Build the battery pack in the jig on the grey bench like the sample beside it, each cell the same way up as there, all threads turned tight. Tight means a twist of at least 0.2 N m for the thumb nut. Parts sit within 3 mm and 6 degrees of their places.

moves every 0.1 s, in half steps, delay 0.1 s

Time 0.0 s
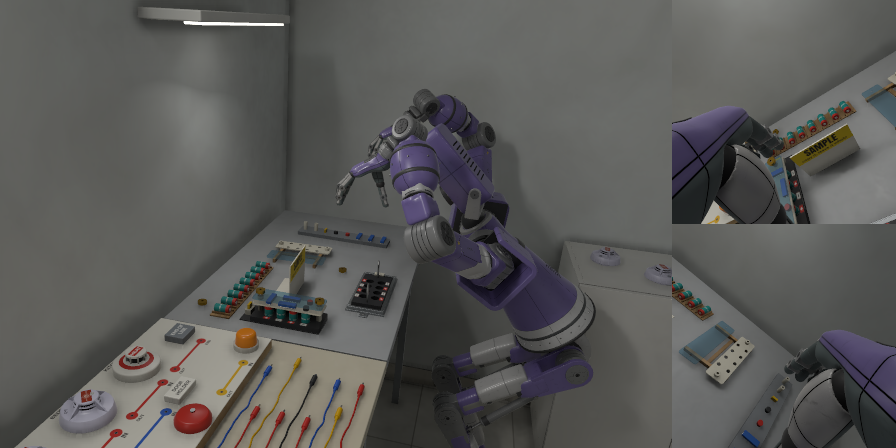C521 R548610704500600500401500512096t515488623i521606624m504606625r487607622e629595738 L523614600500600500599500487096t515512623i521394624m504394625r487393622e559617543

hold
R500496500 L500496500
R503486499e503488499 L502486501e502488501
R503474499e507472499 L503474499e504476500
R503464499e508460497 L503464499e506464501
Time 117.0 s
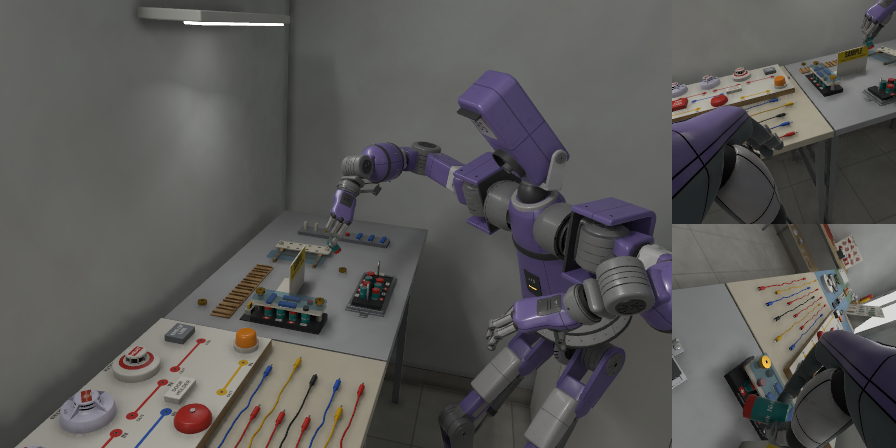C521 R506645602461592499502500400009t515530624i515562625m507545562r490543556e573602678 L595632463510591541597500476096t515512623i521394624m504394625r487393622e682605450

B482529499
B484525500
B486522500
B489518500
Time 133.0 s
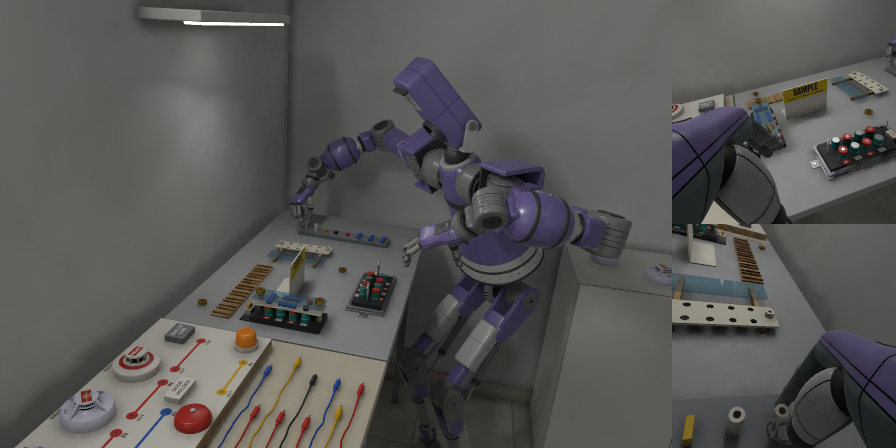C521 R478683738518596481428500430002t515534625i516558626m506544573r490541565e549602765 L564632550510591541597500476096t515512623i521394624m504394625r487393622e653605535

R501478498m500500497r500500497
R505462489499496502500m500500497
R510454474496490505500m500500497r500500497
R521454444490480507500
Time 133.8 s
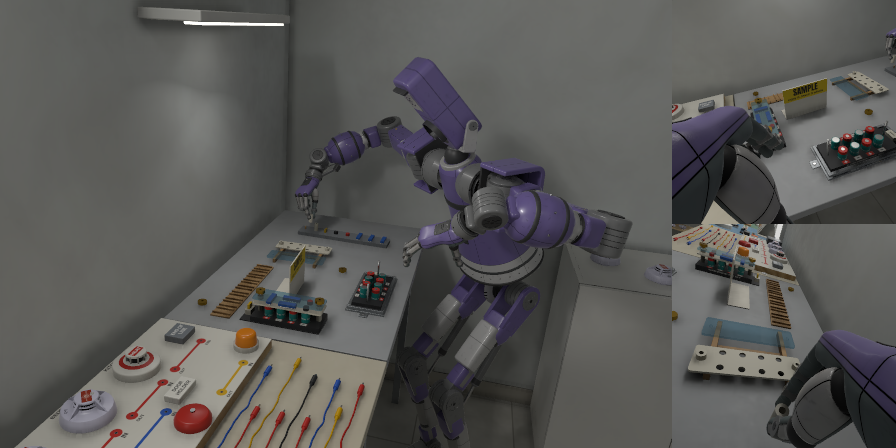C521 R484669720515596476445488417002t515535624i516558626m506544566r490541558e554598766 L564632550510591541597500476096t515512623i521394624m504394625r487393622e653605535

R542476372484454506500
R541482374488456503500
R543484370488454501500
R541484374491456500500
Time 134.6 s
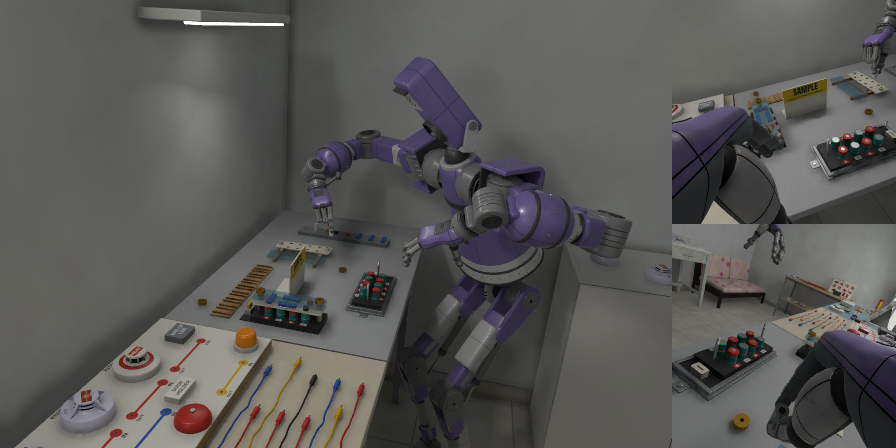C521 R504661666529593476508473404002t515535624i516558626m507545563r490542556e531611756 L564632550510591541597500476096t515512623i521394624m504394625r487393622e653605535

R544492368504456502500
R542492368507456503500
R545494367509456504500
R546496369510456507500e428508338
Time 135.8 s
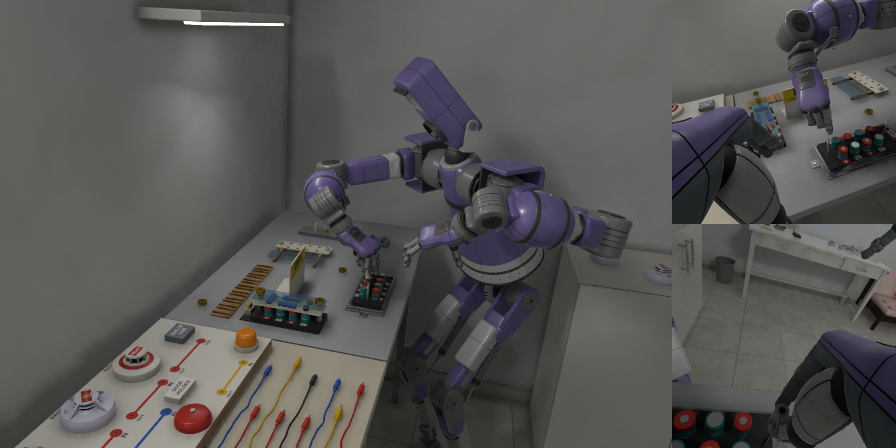C521 R530662594515596522583499444002t515535624i516558626m507545563r490542556e501617668 L564632550510591541597500476096t515512623i521394624m504394625r487393622e653605535

hold
R500502500
hold
hold
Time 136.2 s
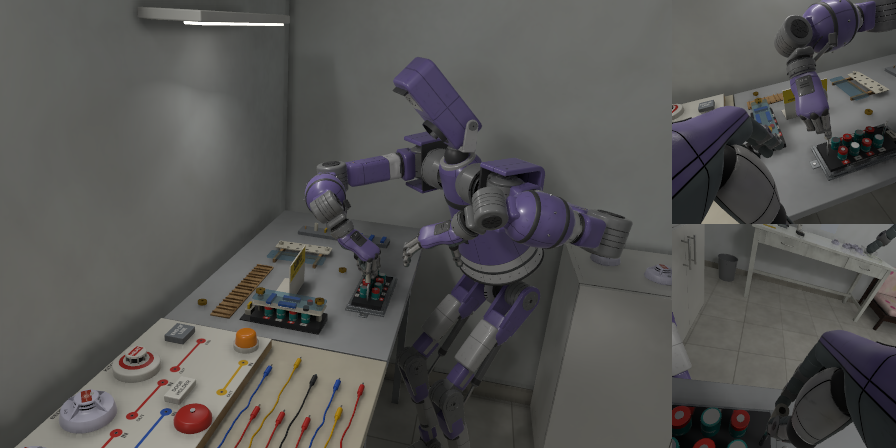C521 R530664593515597521583500444002t515535624i516558626m507545563r490542556e502618667 L564632550510591541597500476096t515512623i521394624m504394625r487393622e653605535

hold
R504502502500500496500
hold
R502504501
R500504500
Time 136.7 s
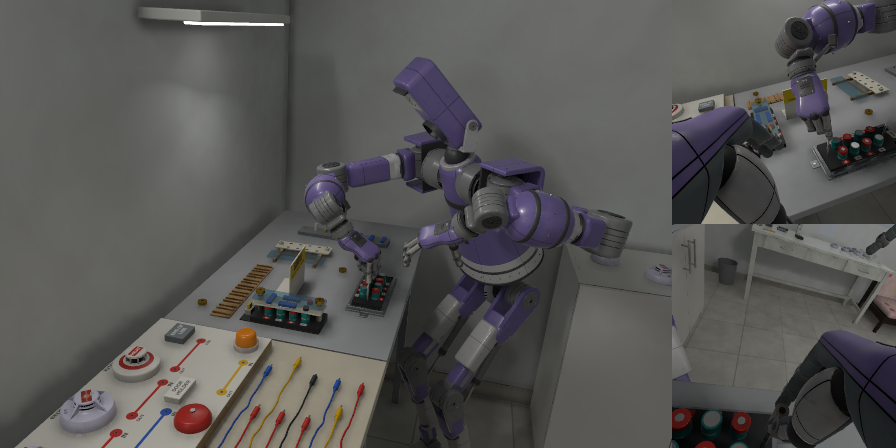C521 R531664593517596521583498444002t515535624i516558626m507545563r490542556e502619667 L564632550510591541597500476096t515512623i521394624m504394625r487393622e653605535

R500506500
R500506500
hold
R500504500
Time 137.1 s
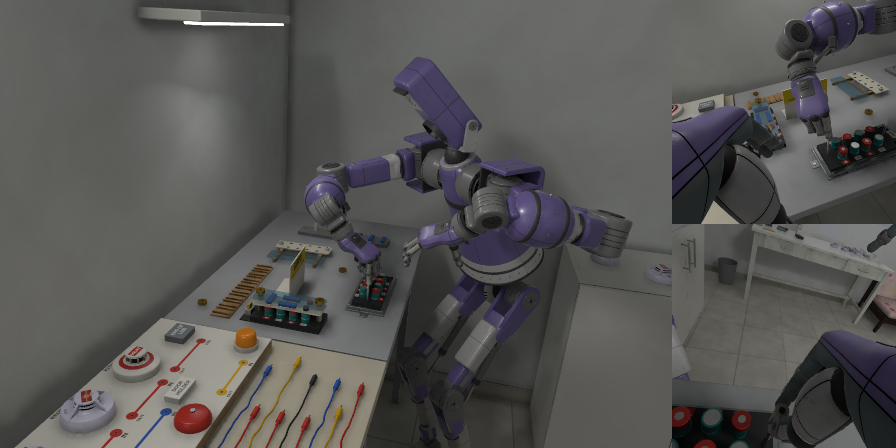C521 R531665593517596521583498444002t515535624i516558626m507545563r490542556e502620667 L564632550510591541597500476096t515512623i521394624m504394625r487393622e653605535

R500504500
R500506500
hold
R500504500
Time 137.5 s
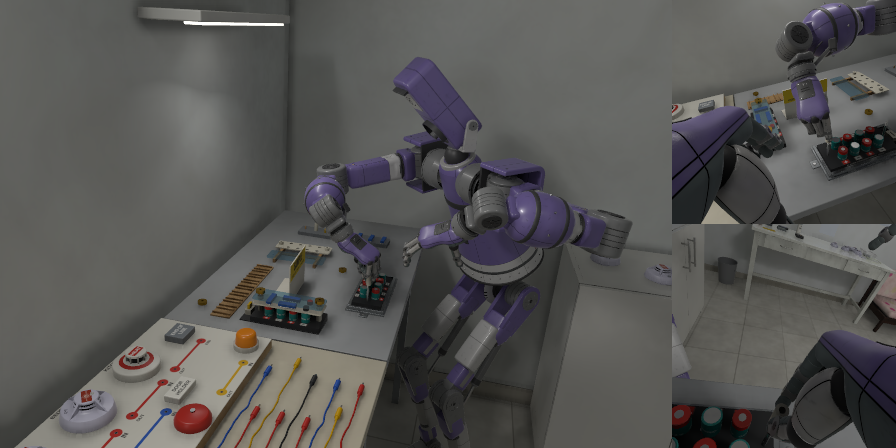C521 R531666593517596521583498444002t515535624i516558626m507545563r490542556e502620667 L564632550510591541597500476096t515512623i521394624m504394625r487393622e653605535

hold
hold
hold
R500512500
R500524500
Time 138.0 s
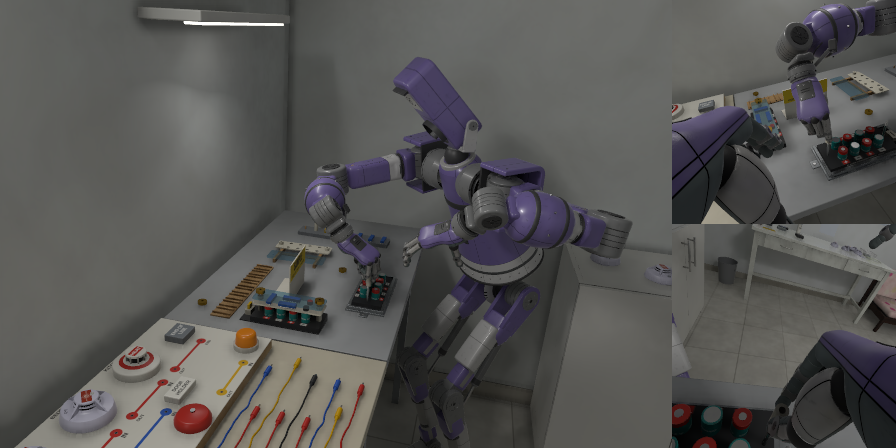C521 R531667593516596521583498444002t515535624i516558626m507545563r490542556e502621667 L564632550510591541597500476096t515512623i521394624m504394625r487393622e653605535

R500530500
R500528500
R502528501
R502530501
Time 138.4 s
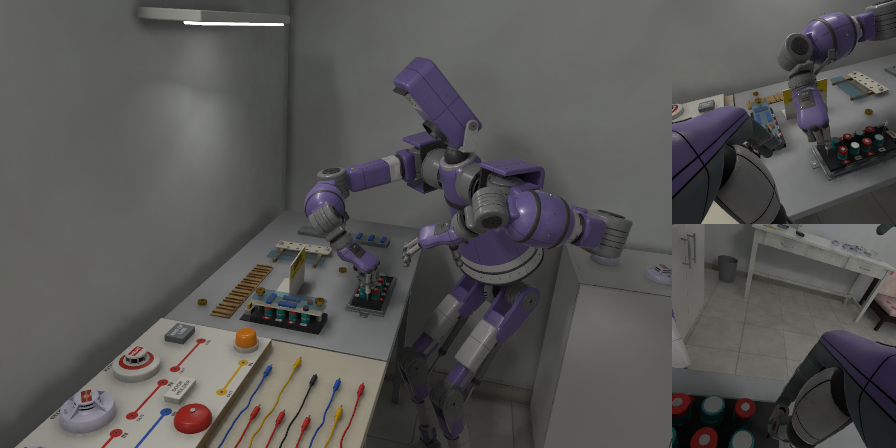C521 R531673593517596521583498444002t515535624i516558626m507545563r490542556e503624667 L564632550510591541597500476096t515512623i521394624m504394625r487393622e653605535

R500530500
R500528500
R500520500
R500512500
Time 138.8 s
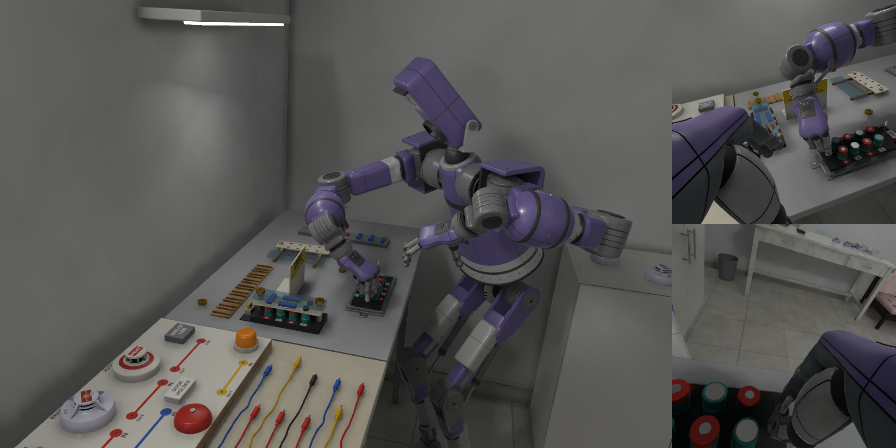C521 R531679593517596521583498444002t515535624i516558626m507545563r490542556e504627667 L564632550510591541597500476096t515512623i521394624m504394625r487393622e653605535

Re500496496
hold
hold
Rt501507498i501494498r500501500
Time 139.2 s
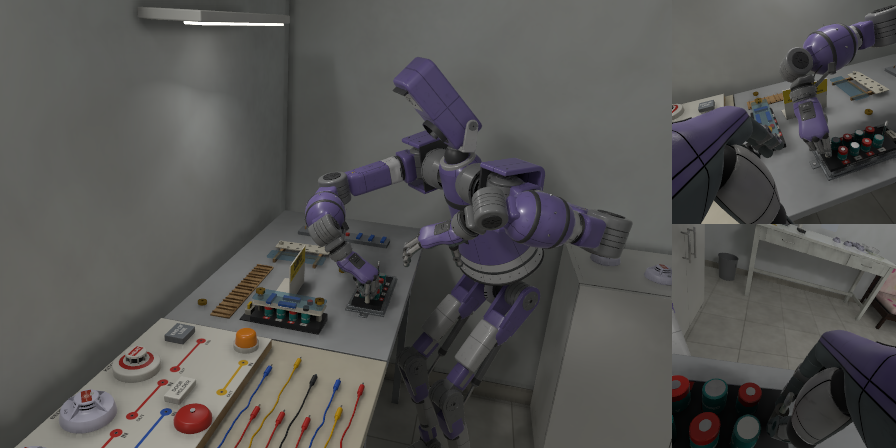C521 R531680593517596521583498444003t515534624i516559626m507545563r490543556e504628667 L564632550510591541597500476096t515512623i521394624m504394625r487393622e653605535

Rt500502499i500498499r500501500
Rt500499500i500501500r500499500
Rt500499500i500501500r500499500
Rt500498500i500502500
Rt500498500i500502500
Rt500495500i499505500m500500502r500500502
Rt500496500m500499505r500499505
Rt500498500m500499504r500498507
Rm500499507r500498506
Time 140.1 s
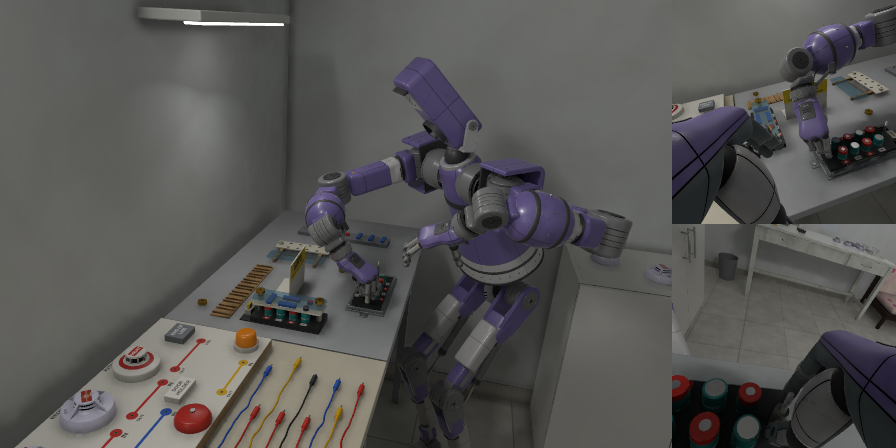C521 R531680593517596521583498444010t515529625i515564626m507544565r490542558e504628667 L564632550510591541597500476096t515512623i521394624m504394625r487393622e653605535

Rr500499505
R500490500m500500505
R500482500r500500502
R500476500m500501502
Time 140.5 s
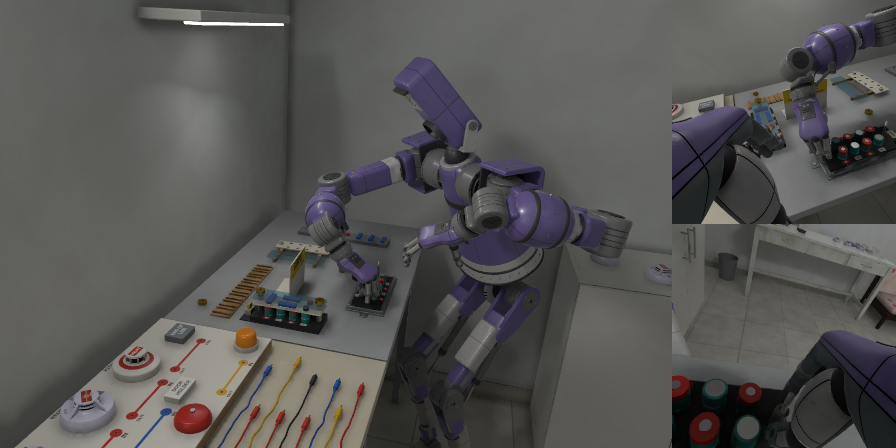C521 R531679593517596521583498444010t515529625i515565626m507543572r490540565e504627667 L564632550510591541597500476096t515512623i521394624m504394625r487393622e653605535

R498476504
R493474525505510504500e485478533
R485472553507524508500e474466567
R473474589511538514500e471460608
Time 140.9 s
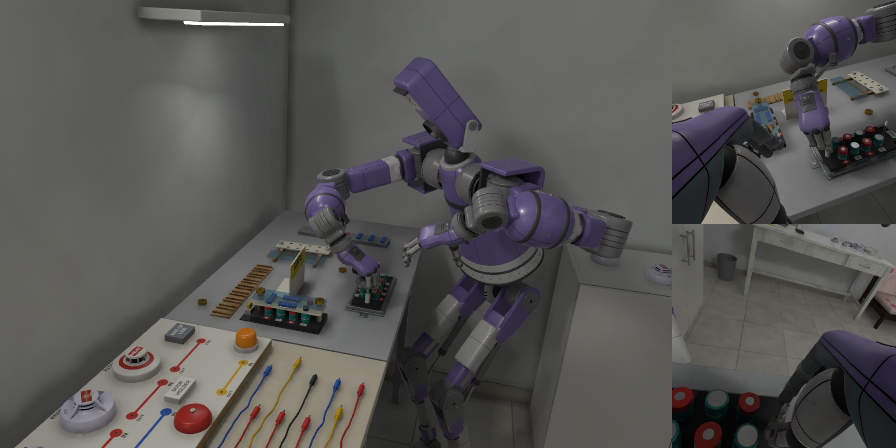C521 R530674595516596522581500442011t515529625i515565626m507544574r490540566e502624670 L564632550510591541597500476096t515512623i521394624m504394625r487393622e653605535

R465480616515550516500e480458638
R462484628518556513500e494460651
R462488632517558510500e511466650
R462492632515556507500e528472651
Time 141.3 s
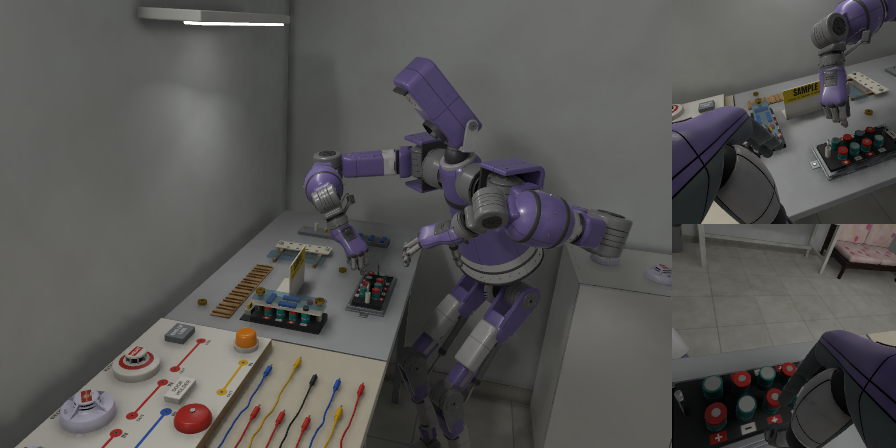C521 R523669618514595526556514418011t515529625i515565626m507544574r490540566e498615697 L564632550510591541597500476096t515512623i521394624m504394625r487393622e653605535

R458492637514558504500e546476650
R458496637513558501500e564484645
R458496637509558500500e581486637
R459498639507558499500
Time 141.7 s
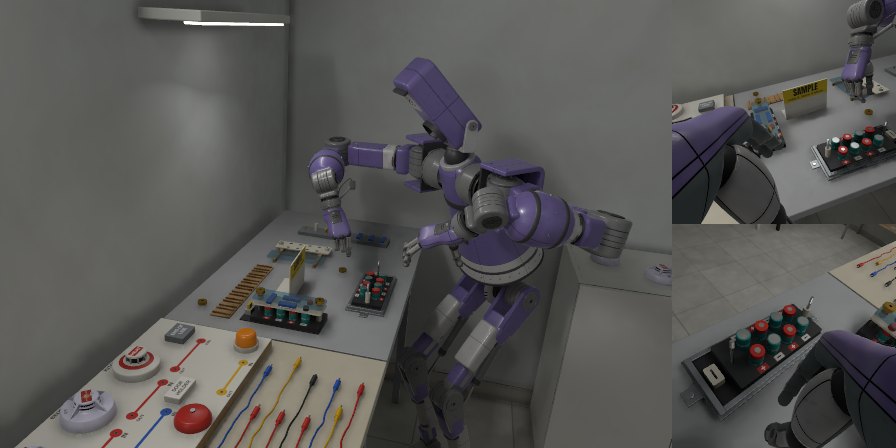C521 R515668647522594527517524404011t515529625i515565626m507544574r490540566e507610729 L564632550510591541597500476096t515512623i521394624m504394625r487393622e653605535

R458498637504558500500
R457498639499558502500
R458502641497558503500
R461504640494558504500
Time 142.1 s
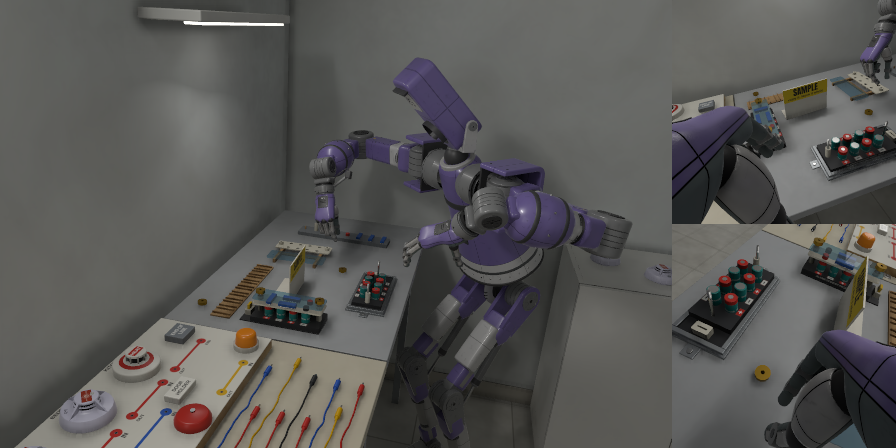C521 R506667676532593517475525406011t515529625i515565626m507544574r490540566e530609755 L564632550510591541597500476096t515512623i521394624m504394625r487393622e653605535

R461504640491558505500
R464504639490556508500e614500538
R463508641489558510500
R465512636487556514500
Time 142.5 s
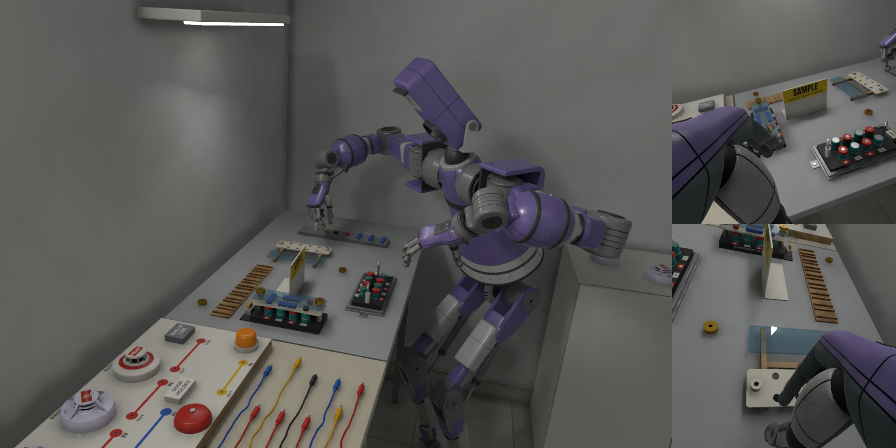C521 R497668705531595496437518424011t515529625i515565626m507544574r490540566e556607767 L564632550510591541597500476096t515512623i521394624m504394625r487393622e653605535

R469518627490552517500
R475520605493544516500
R482524573494530513500
R491524535497516507500
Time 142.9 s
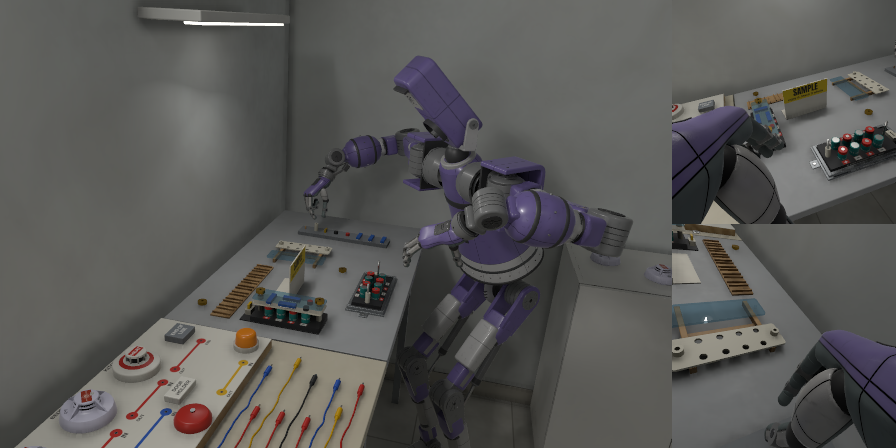C521 R490671731516596478412504452011t515529625i515565626m507544574r490540566e572608770 L564632550510591541597500476096t515512623i521394624m504394625r487393622e653604535

R497520512
R500510500
R499502497
hold
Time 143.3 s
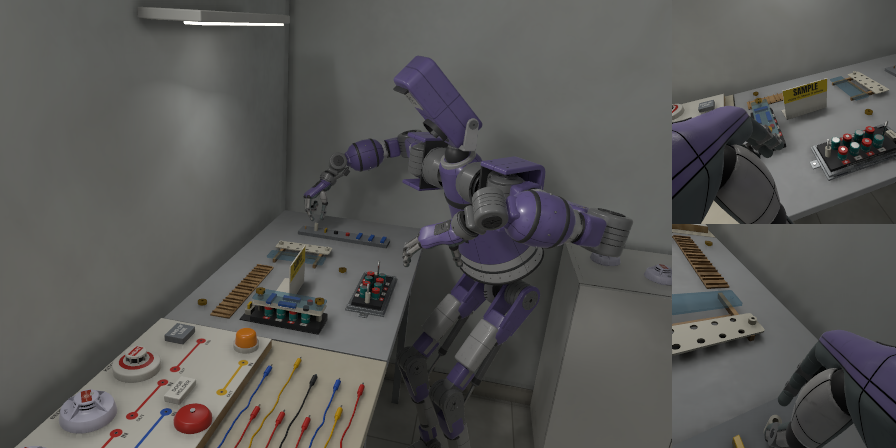C521 R488675735511596475409500459011t515529625i515565626m507544574r490540566e574609770 L564632550510591541597500476096t515512623i521394624m504394625r487393622e653604535

hold
R498514499t500498500i500501500e498512499
R498526499499498502500e498516499
R498528499t500499500
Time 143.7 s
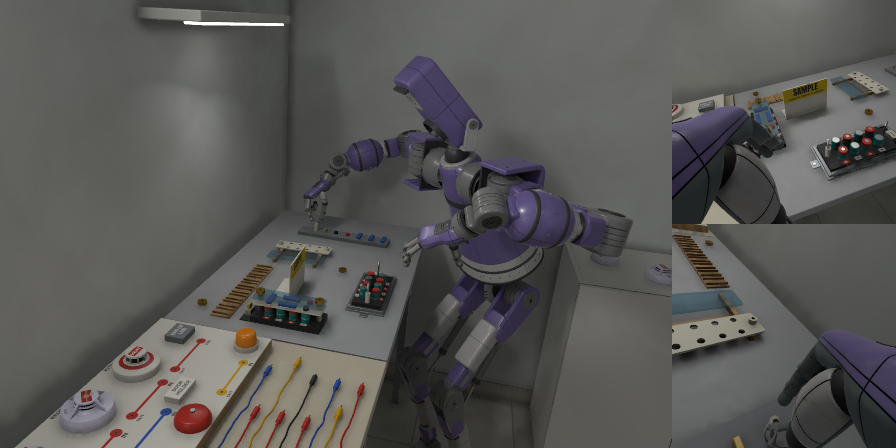C521 R488676735511596476409500459011t515529625i515565626m507544574r490540566e574610770 L564632550510591541597500476096t515512623i521394624m504394625r487393622e653605535

R500524500
R500522500
R500514500
hold
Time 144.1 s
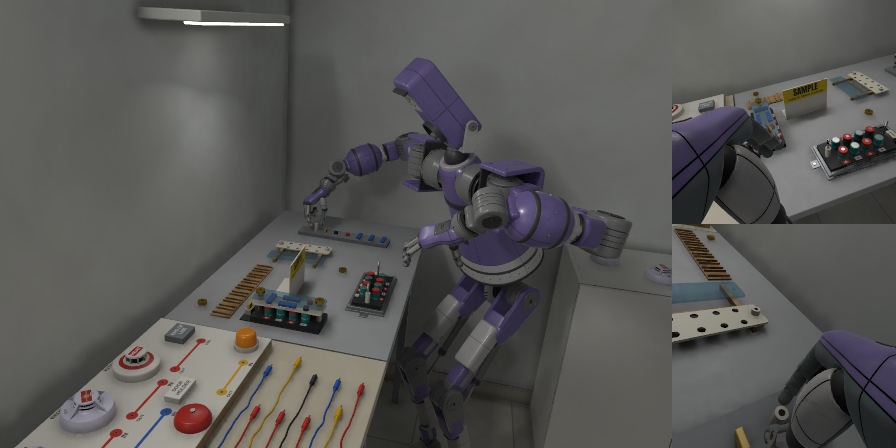C521 R488682735511596475409499458012t515527625i515566626m507544574r490540566e573612770 L564632550510591541597500476096t515512623i521394624m504394625r487393622e653606535

R500502500
hold
hold
Rt500504500i500496500
Rt500506500i501494500
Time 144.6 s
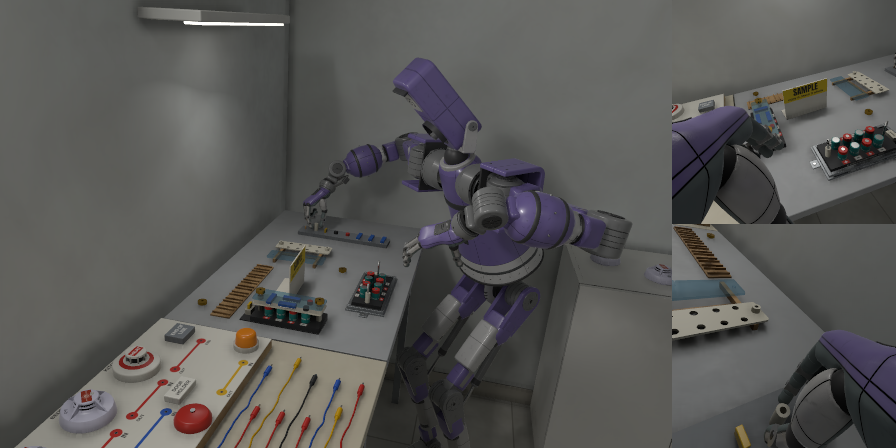C521 R488683735511596475409499458012t515527625i515566626m507544574r490540566e572612770 L564632550510591541597500476096t515512623i521394624m504394625r487393622e653606535

Ri501494500
Rt500505500i501493500
Rt500505500i501494500
Rt500501499i500498499
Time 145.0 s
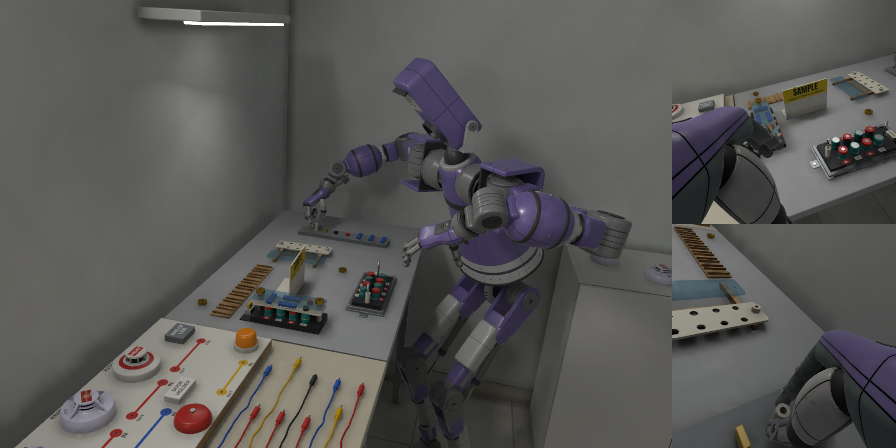C521 R488683735511596475409499458003t515533625i516559626m507544574r490540566e572612770 L564632550510591541597500476096t515512623i521394624m504394625r487393622e653606535

Rt501505498i501494498m500500499r500501499
Rt501508497i501492497m500500497r500500497
R500498500
R500484500t500508498i501492497m500500497r500500497
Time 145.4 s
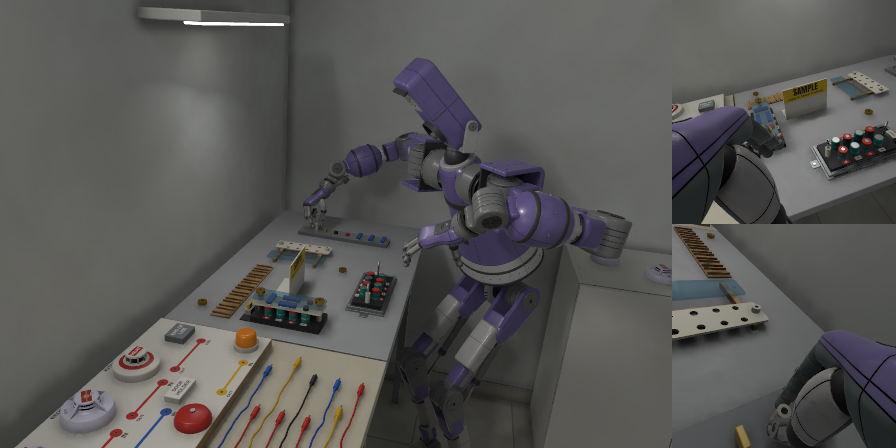C521 R488683735511596475409499458002t515534624i516558626m507544572r490540564e572612770 L564632550510591541597500476096t515512623i521394624m504394625r487393622e653606535

R502468496500498500500m500500497r500500497
R508456482500488500500m500500497
R519448463500476500500t501508498i501493498m500500497r500500497
R534448430500456500500
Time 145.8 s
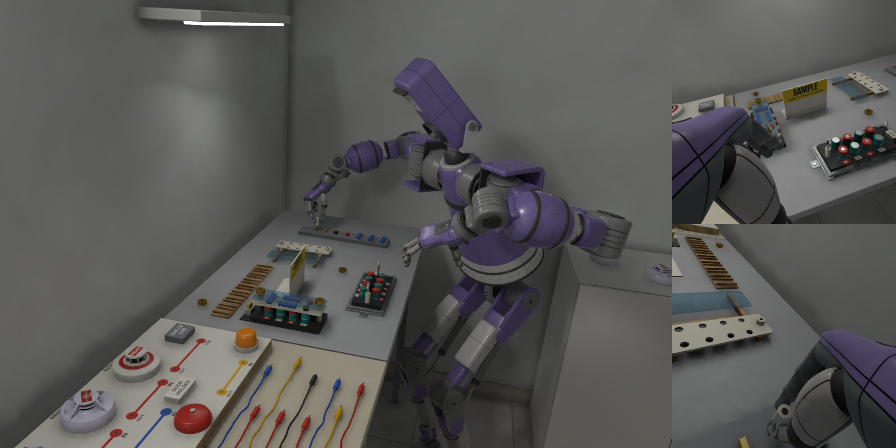C521 R489675732512596476412499453002t515534624i516557625m507544569r490540560e574611770 L564632550510591541597500476096t515512623i521394624m504394625r487393622e653606535

R545450400500436500500m500500497r500501498
R554458380498424499500i501491497m500500497r500501498e457504498
R559466375499420497500t501508498e443506496
R563472370499418497500m500500497r500501498e419502490
